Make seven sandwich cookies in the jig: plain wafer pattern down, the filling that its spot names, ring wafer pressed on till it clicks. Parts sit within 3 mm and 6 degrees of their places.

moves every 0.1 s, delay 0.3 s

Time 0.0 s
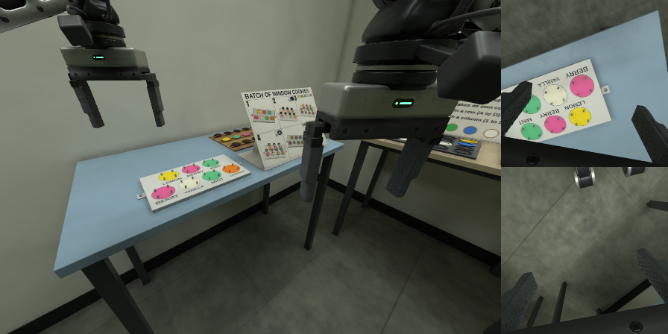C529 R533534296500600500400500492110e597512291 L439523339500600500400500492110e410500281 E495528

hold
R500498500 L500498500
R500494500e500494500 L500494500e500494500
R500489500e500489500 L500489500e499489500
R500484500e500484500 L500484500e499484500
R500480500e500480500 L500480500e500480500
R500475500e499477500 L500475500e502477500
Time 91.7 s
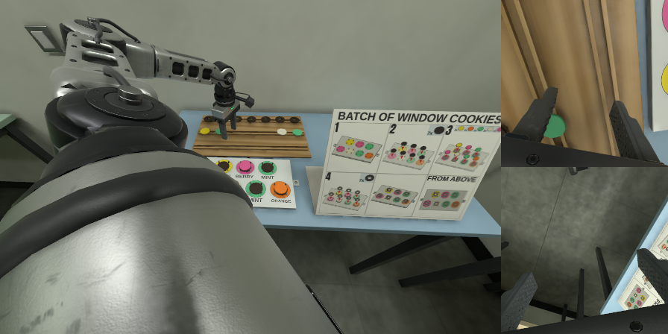C551 R577526235500600500446500584110e603504176 L479610388500600499459499409058e432527342 E557550

L490509513500483501500
L496506506501490500500
L499502502501497500500
hold
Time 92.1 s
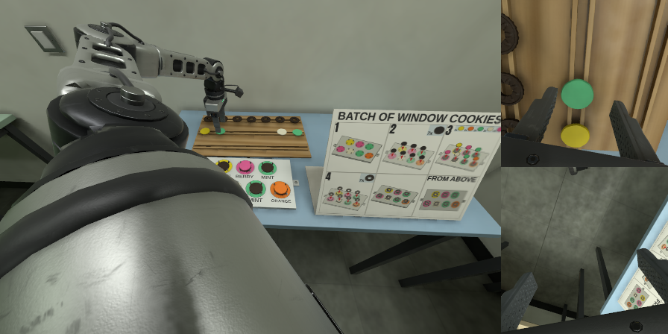C551 R577526235500600500446500584110e603504176 L470611400500600499486499401058e435529344 E557550

L500500500500500500500
hold
L500501500
L500506500
L500512499
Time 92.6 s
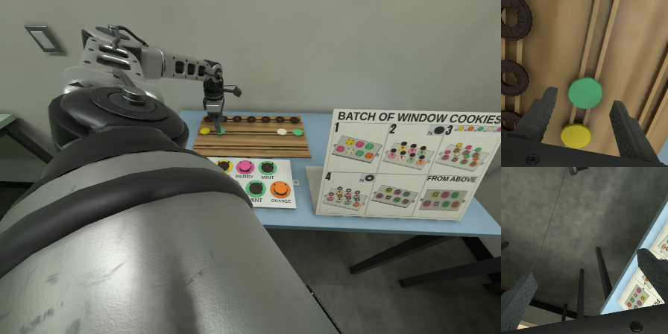C551 R577526235500600500446500584110e603504176 L469613402500600500496500400058e436530344 E557550

L500513499
L500510500
L500506500
L500503500
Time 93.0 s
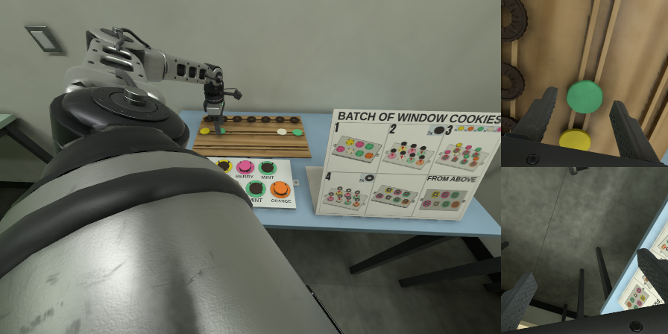C551 R577526235500600500446500584110e603504176 L469617401500600500495500400058e437530344 E557550

hold
hold
L500500500500500500479
hold
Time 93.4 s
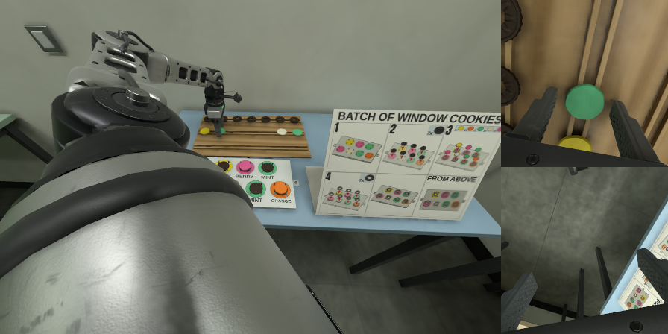C551 R577526235500600500446500584110e603504176 L469619402500600500495500400058e438531345 E557550

hold
hold
hold
hold
L503490497
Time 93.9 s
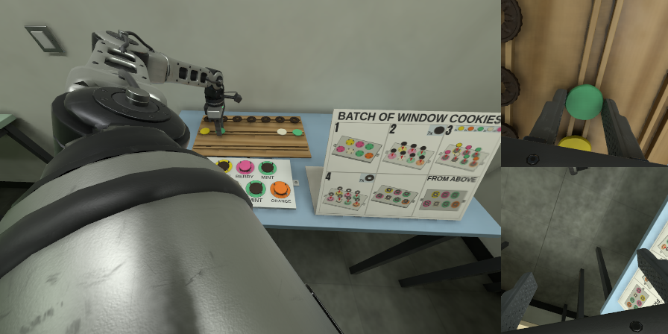C551 R577526235500600500446500584110e603504176 L469619402500600500495500400039e438531345 E557550

L508480492
L517478482
L526482473
L531490467
L533496464
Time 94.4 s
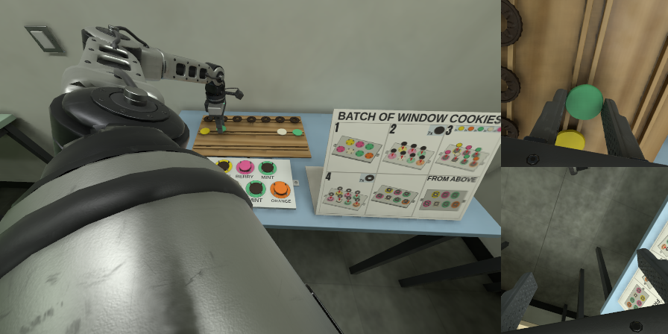C551 R577526235500600500446500584110e603504176 L471613399500600500496500400039e436530344 E557550

L534499464
L535500464
L535501464
L534501464
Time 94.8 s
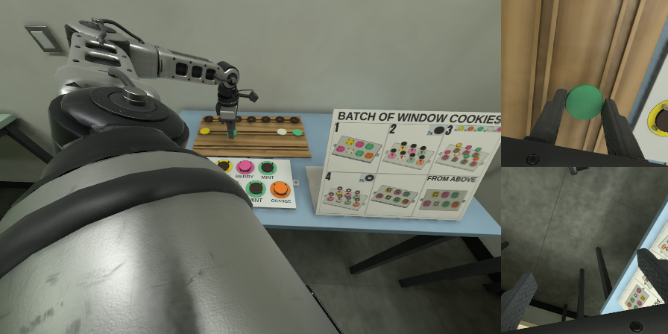C551 R577526235500600500446500584110e603504176 L485609384500600500496500400039e433527342 E557550

L534500464
L534500464e517507510
L533504465e520506511
L530507468
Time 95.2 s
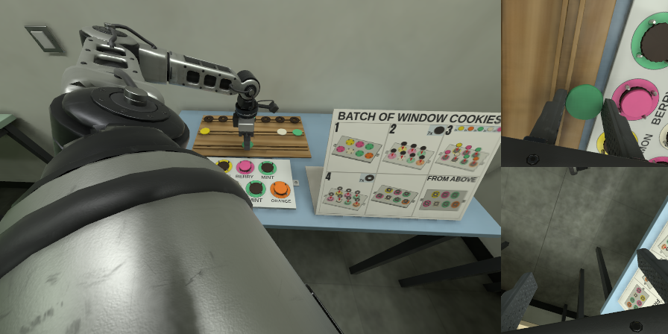C551 R577526235500600500446500584110e603504176 L500610368500600500496500400039e436529344 E557550

L522511477
L513514486
L506509493
hold
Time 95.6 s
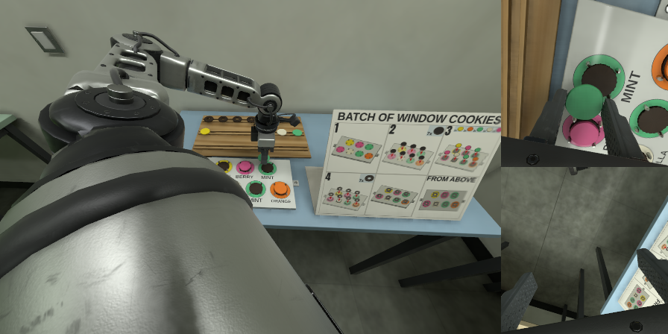C551 R577526235500600500446500584110e603504176 L514612354500600500495500400039e444533348 E557550

L500500500
hold
hold
hold
L500504500
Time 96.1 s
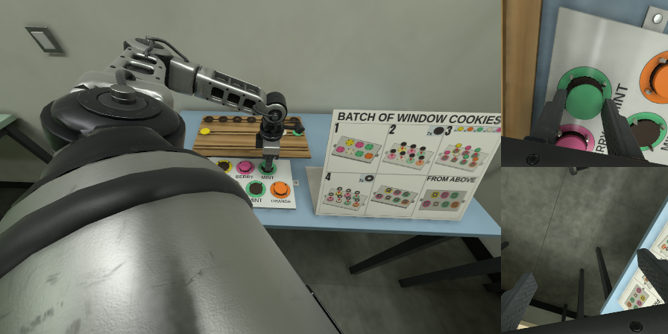C551 R577526235500600500446500584110e603504176 L516615351500600500495500400039e448535349 E557550

L499508500
L499509500
L500507501
L501504500
L500502500
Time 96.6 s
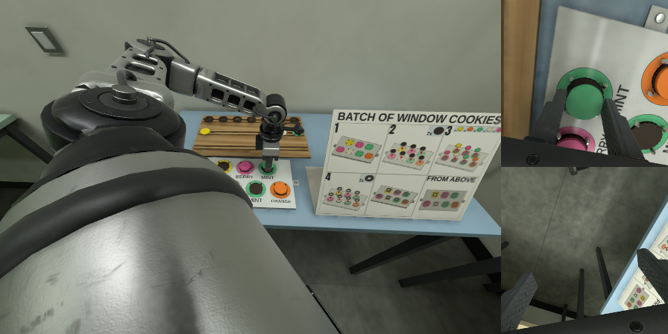C551 R577526235500600500446500584110e603504176 L516617351500600500495500400039e449535349 E557550

hold
hold
hold
L500500500500500500519
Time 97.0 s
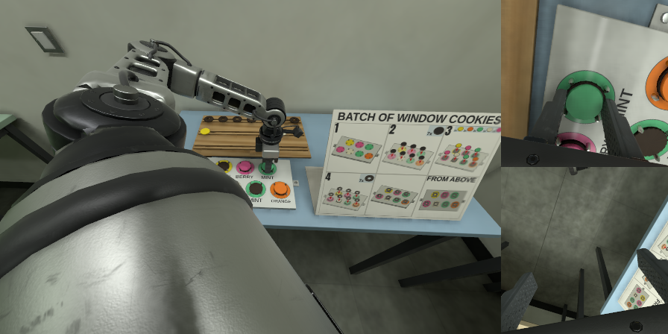C551 R577526235500600500446500584110e603504176 L516619351500600500496500400039e449536350 E557550

hold
hold
hold
hold
hold
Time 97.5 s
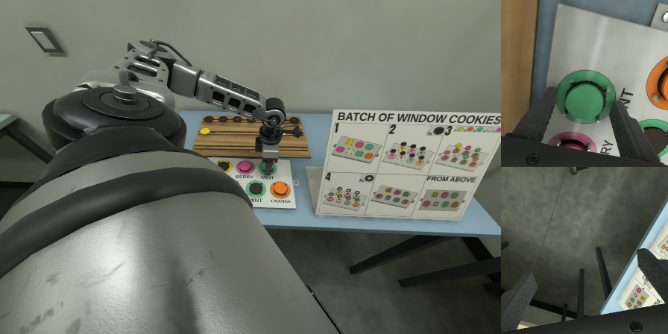C551 R577526235500600500446500584110e603504176 L516619352500600500495500400058e449536349 E557550

L502489504
L505479512
L510478526
L515484539
L518491547
L519497549
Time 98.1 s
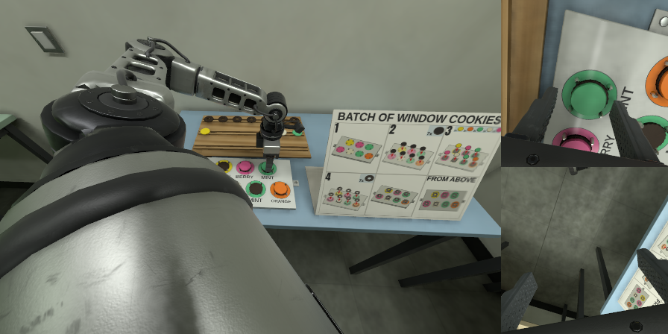C551 R577526235500600500446500584110e603504176 L517614354500600500495500400058e449535350 E557550

L519499549
L518500549
L518502549
L518504546
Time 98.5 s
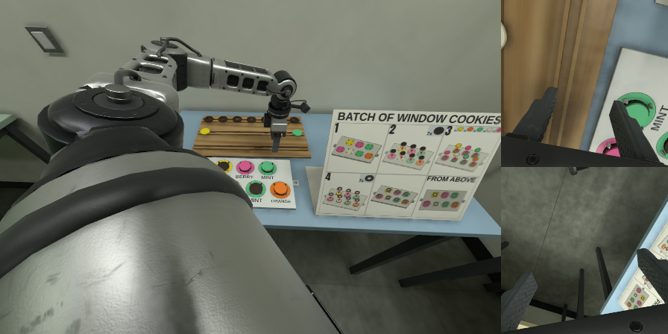C551 R577526235500600500446500584110e603504176 L524610373500600499496499400058e458537352 E557550

L514507536
L509510524
L504507512
L501503504
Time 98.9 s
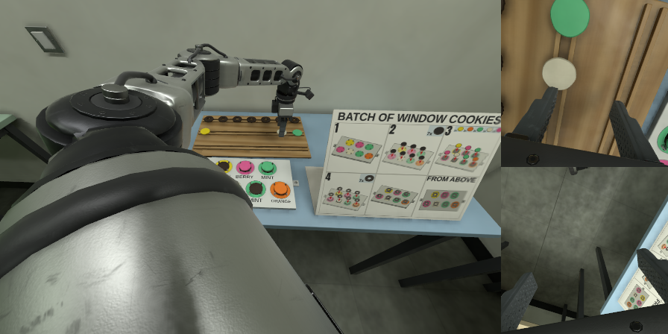C551 R577526235500600500446500584110e603504176 L532611394500600499496499400058e475540353 E557550

L500501501
hold
L500502500
L500507500
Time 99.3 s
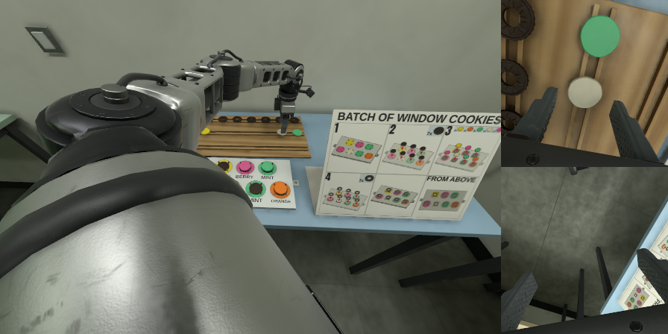C551 R577526235500600500446500584110e603504176 L535613400500600499496499400058e484542351 E557550

L500512500
L500512500
L500509500
L500506499
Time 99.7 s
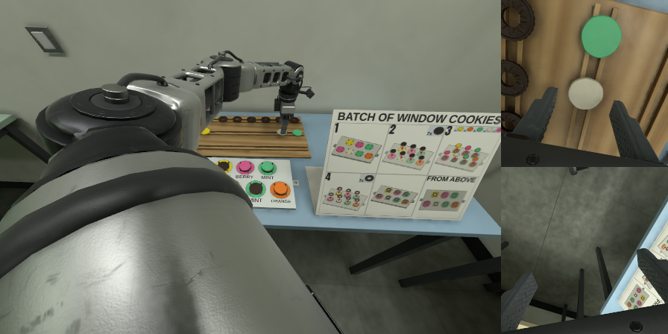C551 R577526235500600500446500584110e603504176 L535615400500600500495500400058e485543351 E557550

L500504500
L500502500
hold
L500500500
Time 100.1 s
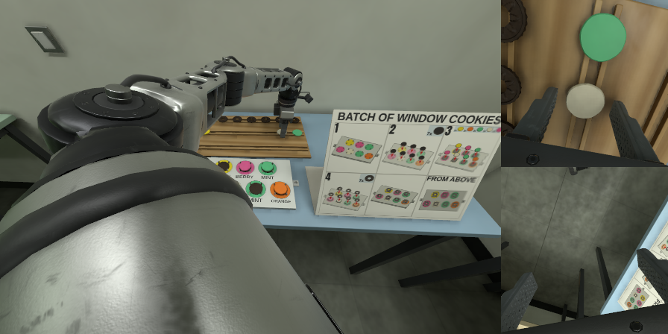C551 R577526235500600500446500584110e603504176 L534619400500600500496500400058e486545350 E557550

L500500500500500500480
hold
hold
hold
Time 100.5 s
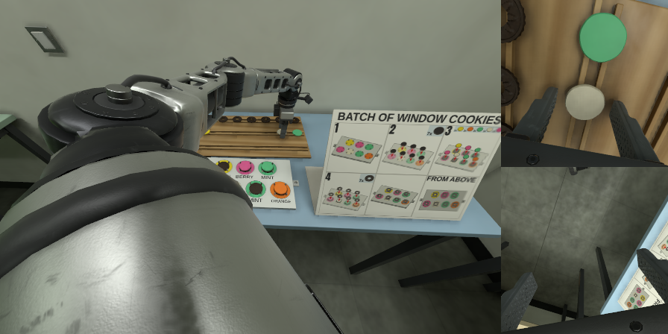C551 R577526235500600500446500584110e603504176 L534619400500600500496500400058e486545350 E557550

hold
hold
L498489496
L493478491
L484478480
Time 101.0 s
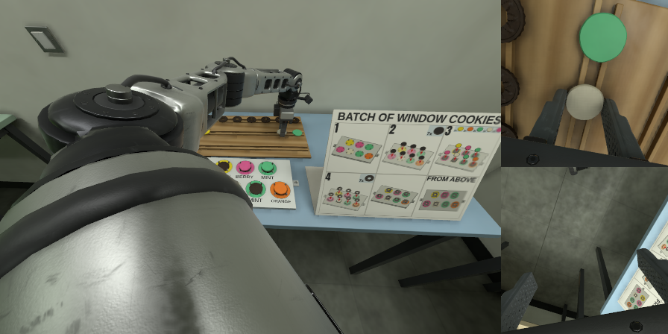C551 R577526235500600500446500584110e603504176 L534619400500600500496500400039e486545350 E557550

L478484469
L473490462
L470496458
L469500456
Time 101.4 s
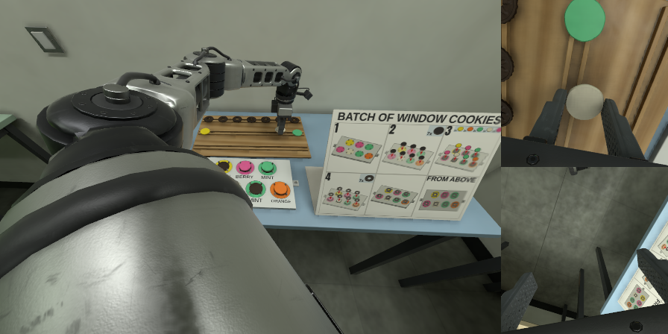C551 R577526235500600500446500584110e603504176 L530612394500600500495500400039e476541352 E557550

L469501456
L469501457
L470500457
L470500457
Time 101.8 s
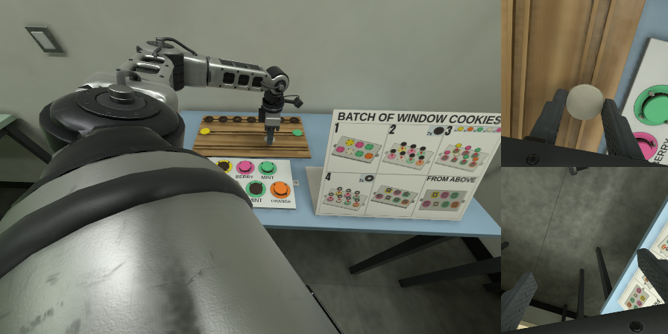C551 R577526235500600500446500584110e603504176 L517610375500600501495501400039e454536351 E557550

L469501457
L469501457
L469501457
L470503458e477488483
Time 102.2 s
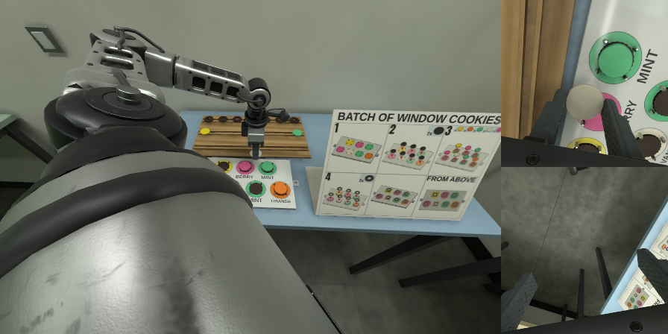C551 R577526235500600500446500584110e603504176 L504610357500600501495501400039e438531345 E557550

L472506459e478491483
L479510469e488495489
L486514480e497496497
L493511490
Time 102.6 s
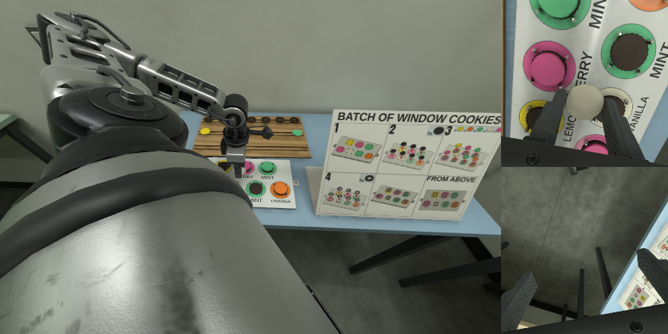C551 R577526235500600500446500584110e603504176 L490611338500600500495500400039e427524338 E557550

hold
L500501500
hold
hold
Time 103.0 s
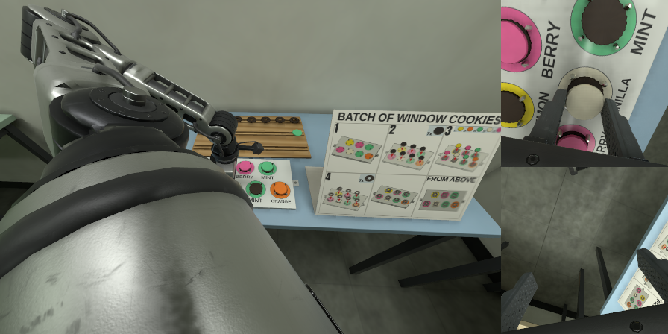C551 R577526235500600500446500584110e603504176 L485615330500600500495500400039e424522335 E557550

hold
L499504499
L499508499
L500509500
L501507501
L500504500
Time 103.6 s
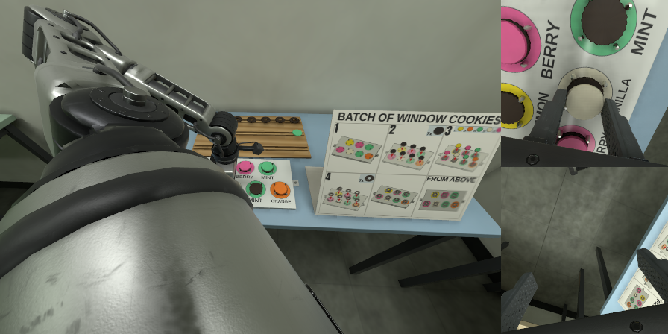C551 R577526235500600500446500584110e603504176 L485616330500600500495500400039e424523336 E557550

L499502500
L500501500
hold
hold
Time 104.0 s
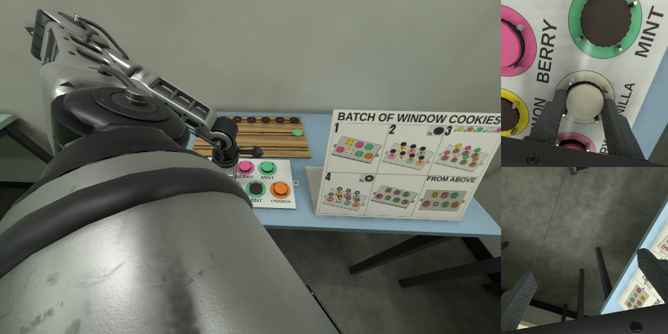C551 R577526235500600500446500584110e603504176 L485619330500600500496500400039e426524337 E557550

hold
L500500500500500500519
hold
hold
hold
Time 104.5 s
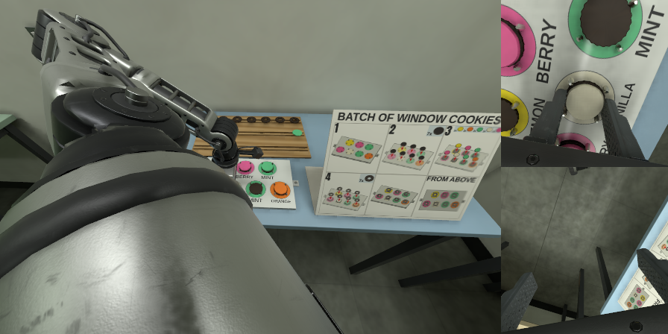C551 R577526235500600500446500584110e603504176 L485619330500600500496500400039e426524337 E557550

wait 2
L497488505
L494478512
L488478526
L482484540
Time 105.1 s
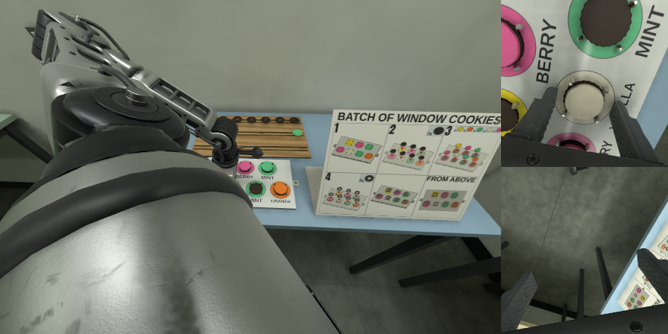C551 R577526235500600500446500584110e603504176 L485619330500600500495500400058e426524337 E557550

L478491548e489494487
L478497550e495499494
L477500549e498501498
L477500550e500503501
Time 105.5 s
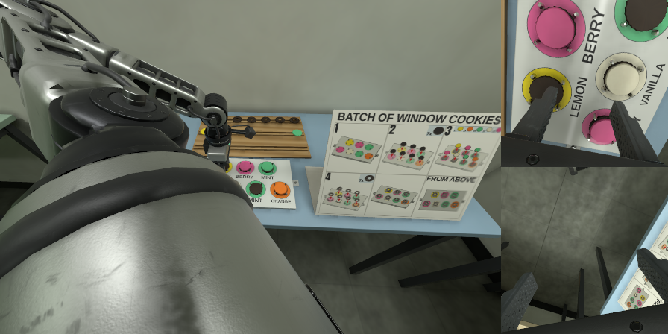C551 R577526235500600500446500584110e603504176 L479610344500600500496500400058e419518330 E557550

L477500550
L477500549
L478500549
L478500549
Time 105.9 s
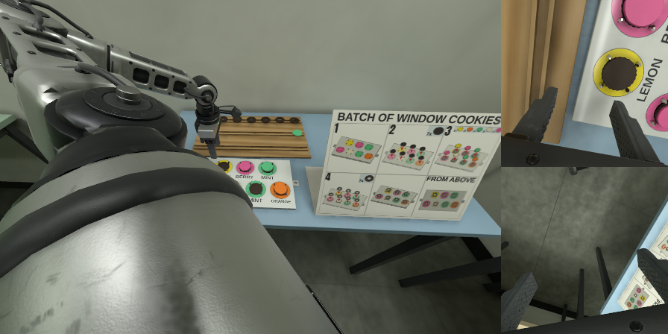C551 R577527235500600500446500584110e603504176 L468610366500600499496499400058e418519329 E557550

L477502549
L478504547
L483507536
L489510524
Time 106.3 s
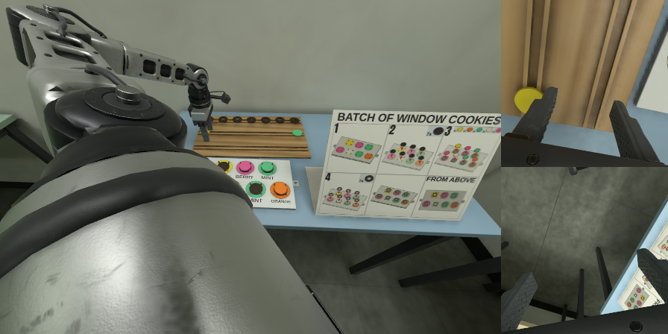C551 R577527235500600500446500584110e603504176 L459610387500600499496499400058e422522334 E557550

L494507512
hold
hold
hold
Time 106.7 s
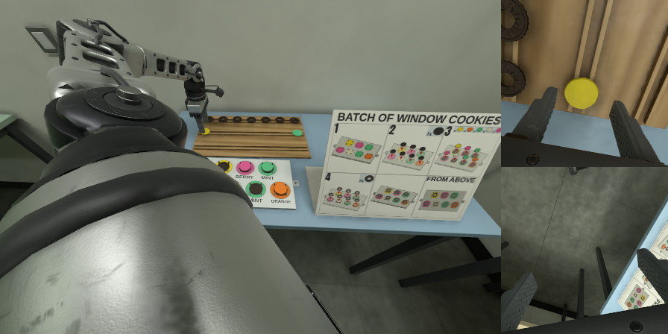C551 R577527235500600500446500584110e603504176 L452613401500600499495499400058e430527340 E557550

L500507500
L500513500
L500513500
L499510500
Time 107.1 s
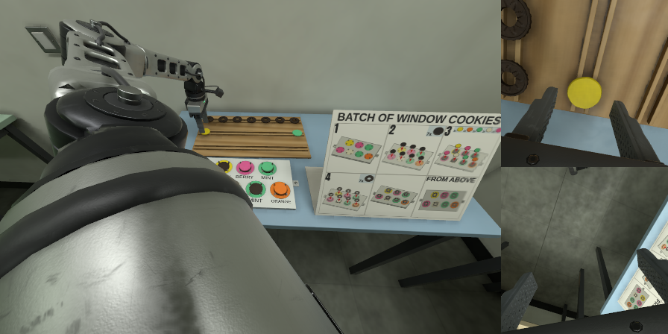C551 R577527235500600500446500584110e603504176 L452614402500600500496500400058e430527341 E557550

L500506500
L500504500
hold
hold
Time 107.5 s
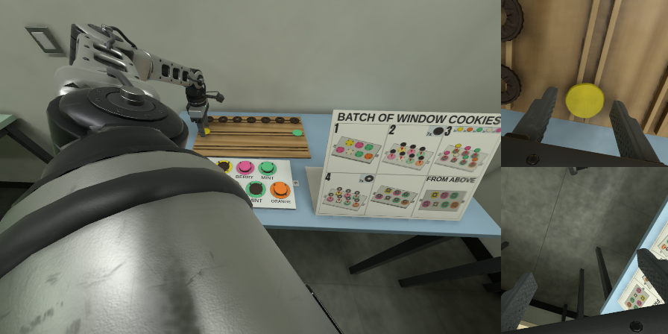C551 R577527235500600500446500584110e603504176 L452619402500600500496500400058e432528342 E557550

L500500500500500500479
hold
hold
hold
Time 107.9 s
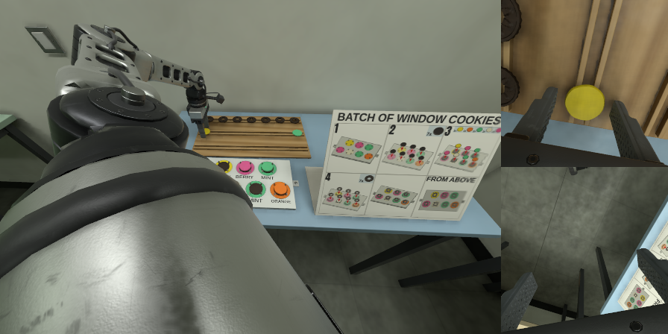C551 R577527235500600500446500584110e603504176 L452620402500600500495500400058e433529342 E557550

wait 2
L503488495
L507477488
L513477473e477487483
L519483460e476487480
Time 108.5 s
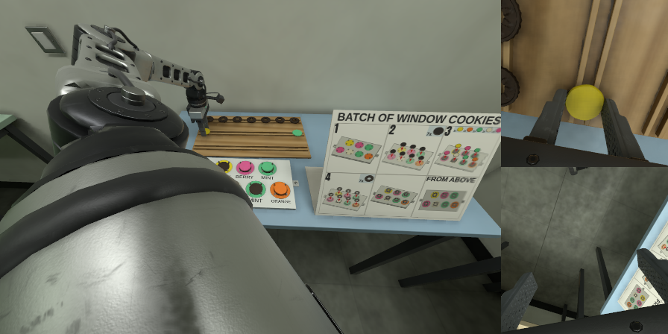C551 R577527235500600500446500584110e603504176 L452620402500600500495500400039e433529342 E557550

L523491453e480489482
L524497451
L525500450
L524501450
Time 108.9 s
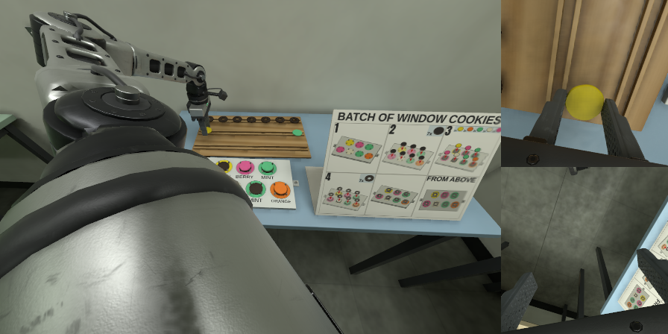C551 R577526235500600500446500584110e603504176 L458611391500600500495500400039e424523336 E557550

L524504452
L523507455
L517512466e502504503
L510514479
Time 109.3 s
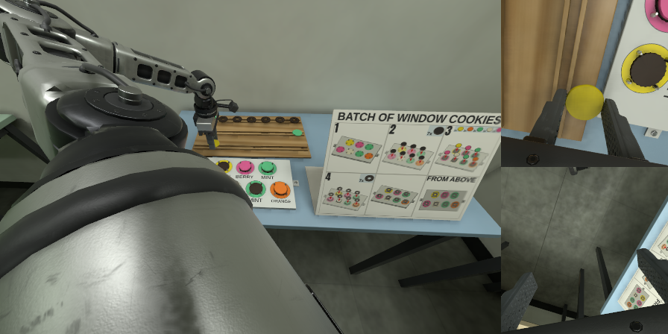C551 R577526235500600500446500584110e603504176 L468610369500600500495500400039e419519330 E557550

L505510490
hold
hold
hold
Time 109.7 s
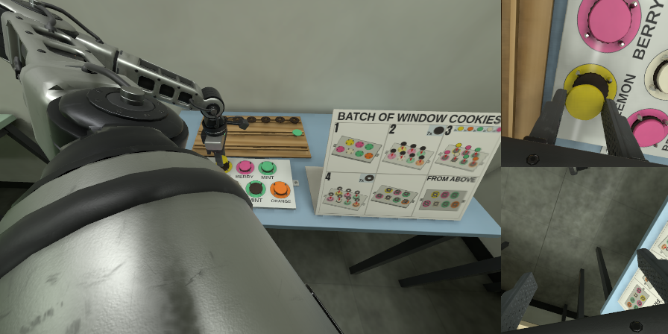C551 R577526235500600500446500584110e603504176 L476614354500600500495500400039e420519331 E557550

hold
hold
L500500501
hold
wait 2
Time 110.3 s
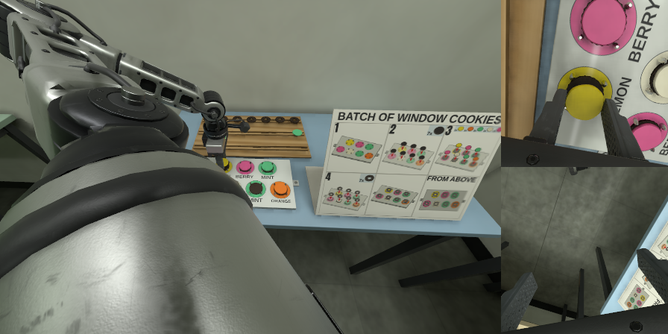C551 R577526235500600500446500584110e603504176 L476615353500600500496500400039e420520332 E557550

L500504500
L500508499
L500509500
L500507500
L500504500
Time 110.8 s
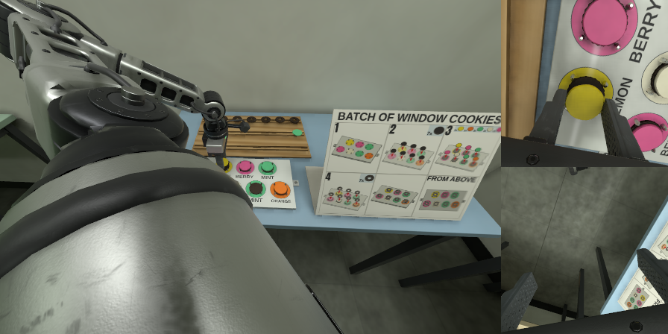C551 R577526235500600500446500584110e603504176 L476616353500600500495500400039e421520332 E557550

L499502500
hold
hold
hold
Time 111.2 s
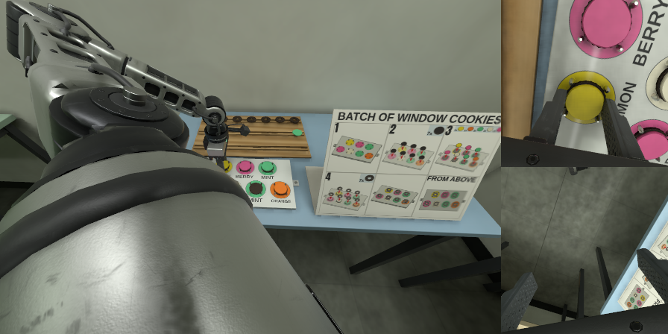C551 R577526235500600500446500584110e603504176 L476619353500600500495500400039e422521333 E557550

L500500500500500500519
hold
hold
hold
hold
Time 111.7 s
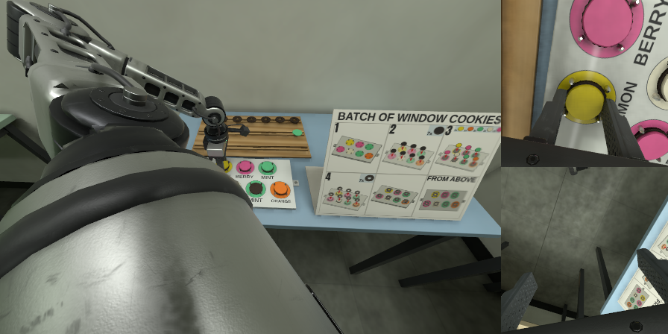C551 R577526235500600500446500584110e603504176 L476619353500600500495500400051e422521333 E557550

hold
hold
hold
L501500499
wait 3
L504489502
L510478506
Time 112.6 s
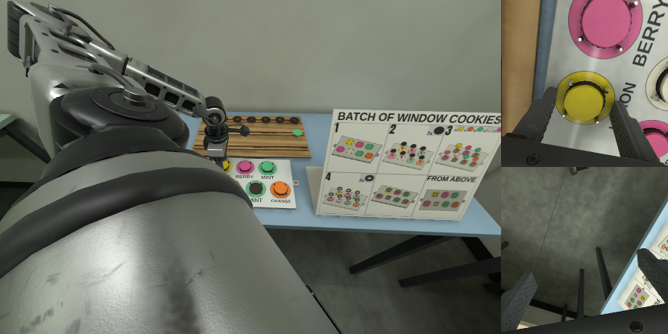C551 R577526235500600500446500584110e603504176 L476619353500600500496500400058e422521334 E557550

L524478515500497499500
L537484523500495497500
L544491527500494497500
L545497528501494497500
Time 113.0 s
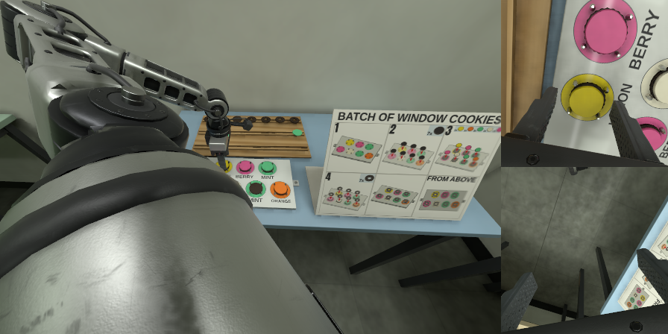C551 R577526235500600500446500584110e603504176 L479613355500600500496500400058e421520333 E557550

L546499528501495497500
L546500527501495497500
L546500528501494497500
L546500528501494496500e540512516
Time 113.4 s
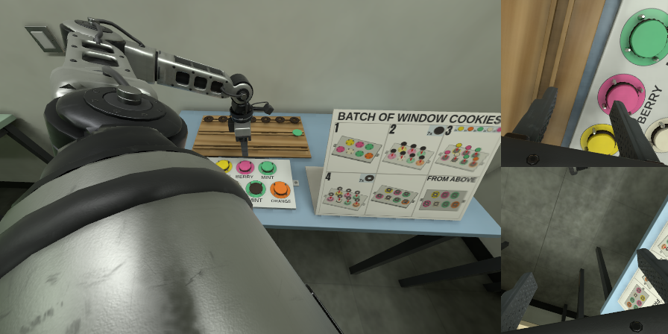C551 R577526235500600500446500584110e603504176 L498610367505600501505500400058e431527341 E557550

L546500528501494496500
L545499529501494497500
L545500528501495497500
L545501528502495497500
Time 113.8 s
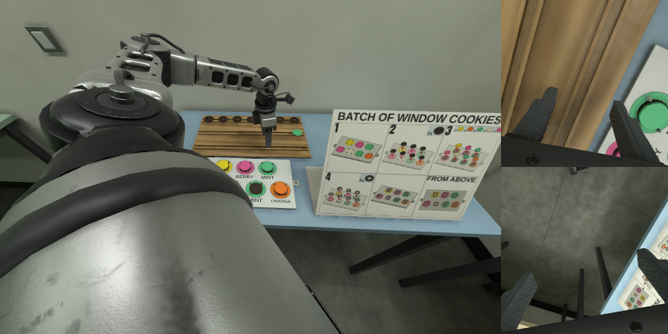C551 R577526235500600500446500584110e603504176 L519610379510600502514500401058e448534349 E557550

L545502528502494497500
L542503527501494496500
L533506521501495496500
L522509514501495497500
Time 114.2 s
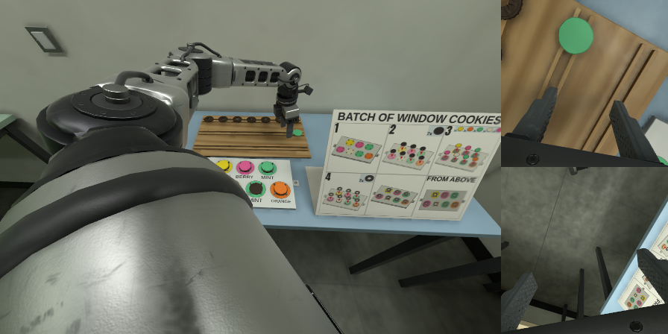C551 R577526235500600500446500584110e603504176 L539610391514599503522500402058e469539353 E557550

L511507508
hold
hold
hold
